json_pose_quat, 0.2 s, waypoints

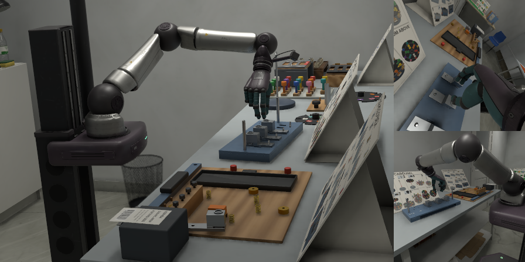R 553 96 123, 1 -1 -100, -20 -98 0, 38, tips 15 20 124, 24 73 125, 6 73 126, -10 40 66, -21 40 59. Base. Camera 718 -1793 568, -19 95 -25, 98 18 -6
{"arm": {"position": [0.553, 0.096, 0.123], "rotation": [0.003, 0.995, -0.099, 0.006], "gripper": 0.038, "thumb": [0.015, 0.020, 0.124], "index": [0.024, 0.073, 0.125], "middle": [0.006, 0.073, 0.126], "ring": [-0.010, 0.040, 0.066], "little": [-0.021, 0.040, 0.059]}, "base": [0.000, 0.000, 0.000]}

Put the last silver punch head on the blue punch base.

{"arm": {"position": [0.545, 0.017, 0.124], "rotation": [0.003, 0.996, -0.086, 0.006], "index": [0.024, 0.074, 0.125], "middle": [0.006, 0.074, 0.126], "ring": [-0.010, 0.040, 0.065]}}
